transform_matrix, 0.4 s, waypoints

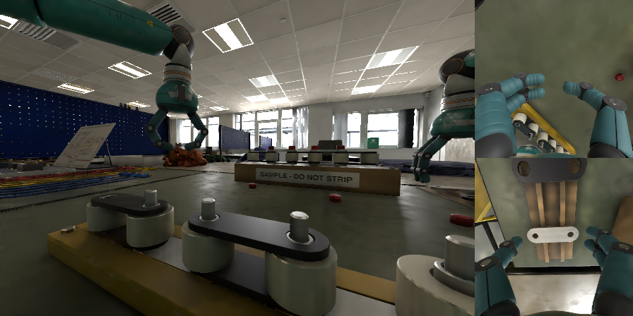R 565 -475 43, 0 -1 -100, 39 92 0, 100, tips 0 -59 145, 12 58 147, -12 58 147. L 562 146 101, 1 1 -100, 51 -86 0, 25, tips 0 21 130, 12 -20 131, -12 -20 131. Base. Camera 185 2 102, 100 3 -5, 3 -100 0
right matrix: -0.921 0.390 0.002 0.565 0.389 0.921 -0.006 -0.475 -0.004 -0.005 -1.000 0.043; gripper: 0.100; thumb: 0.000 -0.059 0.145; index: 0.012 0.058 0.147; middle: -0.012 0.058 0.147
left matrix: 0.861 0.508 0.008 0.562 0.508 -0.861 0.007 0.146 0.011 -0.002 -1.000 0.101; gripper: 0.025; thumb: 0.000 0.021 0.130; index: 0.012 -0.020 0.131; middle: -0.012 -0.020 0.131
base: 0.000 0.000 0.000

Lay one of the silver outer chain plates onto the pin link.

right matrix: -0.921 0.390 0.005 0.565 0.390 0.921 -0.009 -0.477 -0.008 -0.007 -1.000 0.023; index: 0.012 0.057 0.147
left gripper: 0.024; index: 0.012 -0.021 0.131
